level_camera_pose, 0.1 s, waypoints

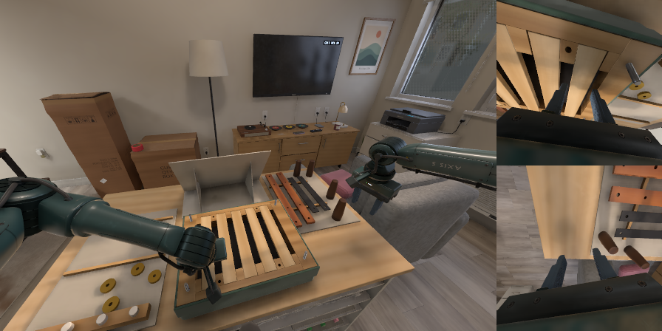R 382 393 399, 12 99 8, -49 -1 87, 50. L -122 480 275, -12 90 42, -97 -1 -25, 44. Base. Camera 584, 0 52 86, 100 0 0
R595598350512599508451499587050 L470620319488590542403499475044 B500500500

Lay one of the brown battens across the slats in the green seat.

R596598350512599508450499587050 L465613321486591539405500468045
